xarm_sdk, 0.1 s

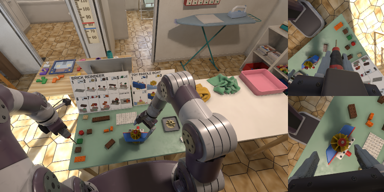R 377 -69 152, -9 39 -92, 80 57 17, 94. L 346 294 326, 2 -1 -100, 78 63 1, 30. Base. Camera 18 -13 900, 63 -12 -77, -19 -98 0
right.set_servo_cartesian([376.9, -69.5, 151.9, 169.5, -21.3, 129.4])
right.set_gripper_position(850)
left.set_servo_cartesian([346.1, 293.6, 326.2, 179.5, 0.9, 129.1])
left.set_gripper_position(273)
base.move(0.0, 0.0, 0.0)

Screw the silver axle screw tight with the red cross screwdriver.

right.set_servo_cartesian([375.8, -85.5, 151.4, 170.8, -31.5, 110.0])
left.set_servo_cartesian([351.0, 248.4, 324.4, 179.8, 1.4, 129.1])
left.set_gripper_position(188)
base.move(-0.1, 0.0, 0.0)
